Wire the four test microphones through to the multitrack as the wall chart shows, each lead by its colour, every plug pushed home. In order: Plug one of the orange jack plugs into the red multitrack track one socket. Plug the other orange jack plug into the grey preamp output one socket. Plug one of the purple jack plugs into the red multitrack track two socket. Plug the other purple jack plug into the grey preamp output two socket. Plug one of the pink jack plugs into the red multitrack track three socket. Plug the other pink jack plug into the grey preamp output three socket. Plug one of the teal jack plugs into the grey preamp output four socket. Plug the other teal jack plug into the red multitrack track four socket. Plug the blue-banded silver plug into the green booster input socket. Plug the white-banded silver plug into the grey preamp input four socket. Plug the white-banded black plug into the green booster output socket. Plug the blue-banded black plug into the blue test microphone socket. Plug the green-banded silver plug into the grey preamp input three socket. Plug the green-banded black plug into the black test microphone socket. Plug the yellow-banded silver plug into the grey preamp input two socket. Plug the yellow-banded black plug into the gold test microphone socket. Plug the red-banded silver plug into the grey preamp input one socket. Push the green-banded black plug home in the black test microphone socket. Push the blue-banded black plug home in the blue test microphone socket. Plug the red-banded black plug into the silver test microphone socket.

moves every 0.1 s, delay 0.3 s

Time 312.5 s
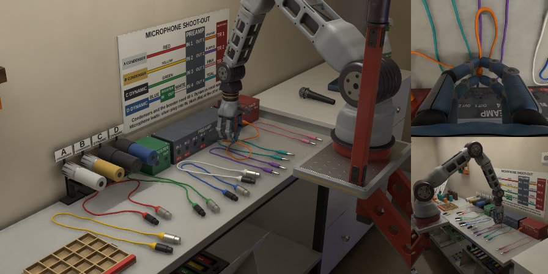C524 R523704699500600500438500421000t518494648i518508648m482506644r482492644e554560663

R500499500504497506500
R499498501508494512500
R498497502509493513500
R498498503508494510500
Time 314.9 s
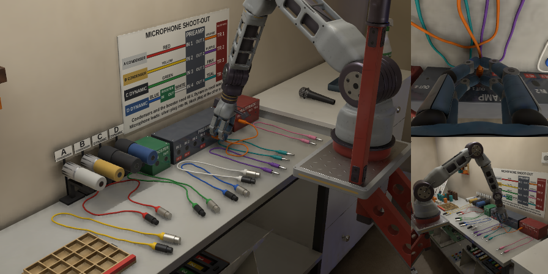C524 R513704707479597513447500415000t519495648i518507648m482507644r482492644e555561664

hold
R497500502
R499500501
R501500500
R501500499
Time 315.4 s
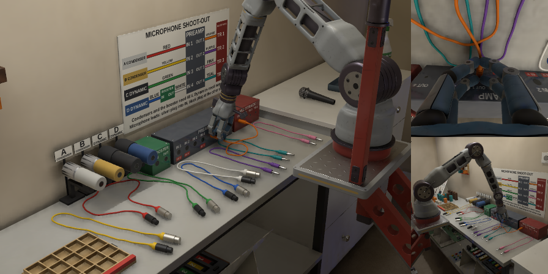C524 R513704707479597513447500415000t519495648i518507648m482507644r482492644e554561664

hold
R500500500
hold
hold
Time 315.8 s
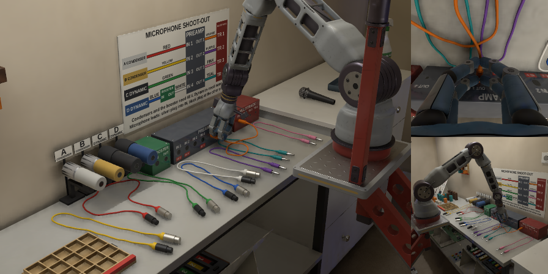C524 R514704707479597513447500415000t519494648i518507648m482507644r482492644e555560664

hold
Rt499504497i500493496m500502501r500498501
Rt499494498i500504498m500508502r500492502
Rt499487499i500512499m500512503r500489503
Rt499486499i500513500m500511502r500490502
Rt500491500i500513500
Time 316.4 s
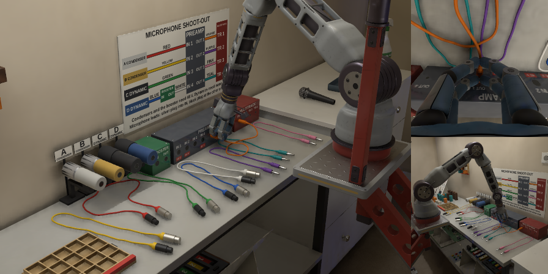C524 R514704707479597513447500415000t519494648i518507648m482507644r482492644e555560664

Rt500497500i500505500
Ri500501500
hold
R501496499502500498500
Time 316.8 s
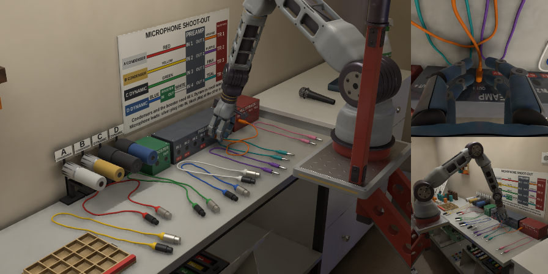C524 R514704707479597513447500415023t518480646i518519647m482519647r482481647e555560664

R501490498503501496500
R501483498503501497500
R503479498501502499500
R507479496499507501500
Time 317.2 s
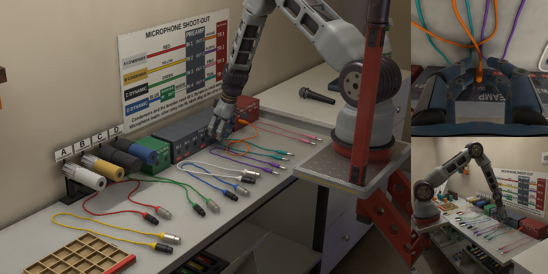C524 R514704707480597514447501415025t518480647i518520647m482520647r482480647e555560664

R509482494498513501500
R514489490496524501500
R517496487495534502500
R518499487495539502500
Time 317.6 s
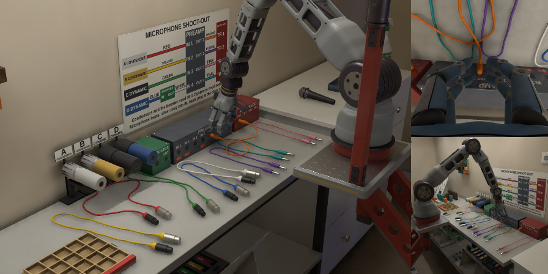C524 R516695705482597517441503419025t518480647i518520647m482520647r482480647e557551659

R516500487495538501500
R515500488495536500500
R516500488495536499500
R517500487496538498500
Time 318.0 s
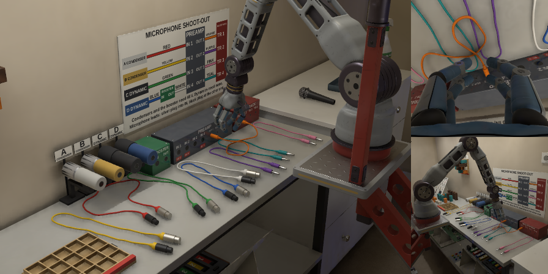C524 R522693701487598518414498449025t518480647i518520647m482520647r482480647e559548657

R517500486497540498500
R519500485497545498500
R523500484497552498500
R525500482497556500500
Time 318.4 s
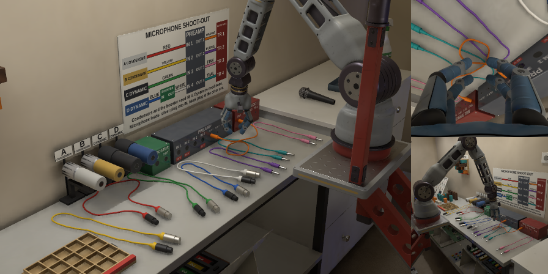C524 R529693696497599515400497500025t518480647i518520647m482520647r482480647e559546655

R526499481497557502500
R527499481497557503500
R526500481498557504500
R526500482499557504500
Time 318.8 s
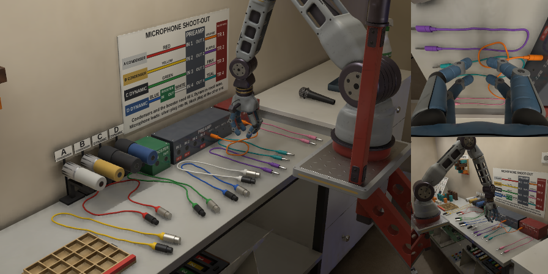C524 R539693689507599509424500565025t518480647i518520647m482520647r482480647e560545654

R526500481500556504500
R524502483500550504500
R520504485501542503500
R514507490501529501500
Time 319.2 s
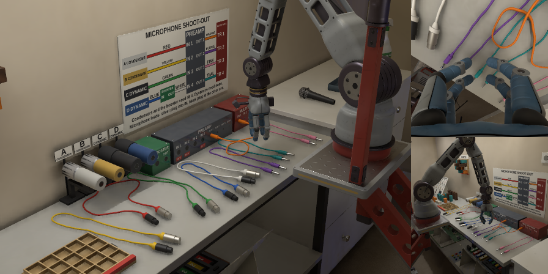C524 R550693680505600500497500600025t518480647i518520647m482520647r482480647e566542655

R508510494501517500500
R503510498500508500500
R501508499
R500506500
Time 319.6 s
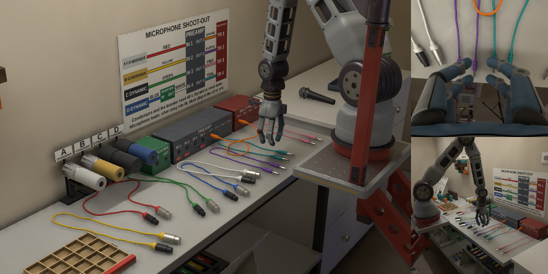C524 R558695674500600500557500582025t518480647i518520647m482520647r482480647e570541657

hold
hold
hold
hold
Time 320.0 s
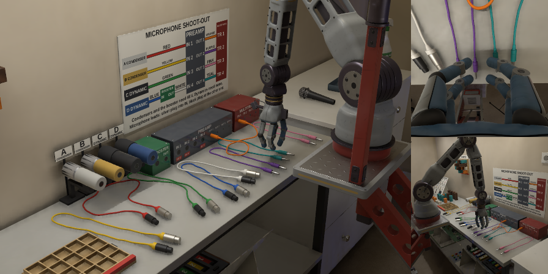C524 R559698674500600500561500579025t518480647i518520647m482520647r482480647e569543659

R499507497501500501500t500502500i500498500m500498500r500502500
R499516495502500502500t500502499i500498499m500497499r500503499
R499525493502500502500t500508497i500489496m500489496r500511496
R498530494502500502500t500502500i500498500m500498500r500502500
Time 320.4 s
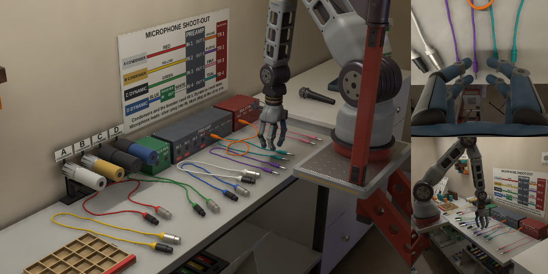C524 R559698674500600500561500579025t518480647i518520647m482520647r482480647e569543659

R498529496t500503500i500495499m500495499r500505499
R500524498t500509497i500488495m500488495r500513495
R500516499501500500500t500499501i500502501m500503501r500498501
R500509500r500493503
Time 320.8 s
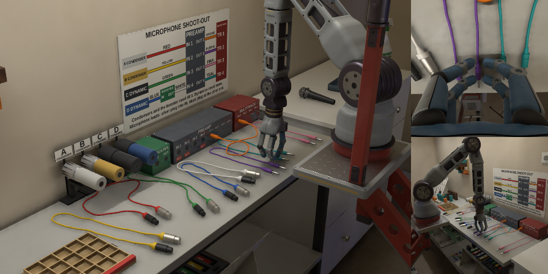C524 R558711671498600503561499579014t518485646i518515645m482514645r482486645e563554665

Rm500508504r500491504
Rr500495502
Rm500504502r500495502
Rr500494502
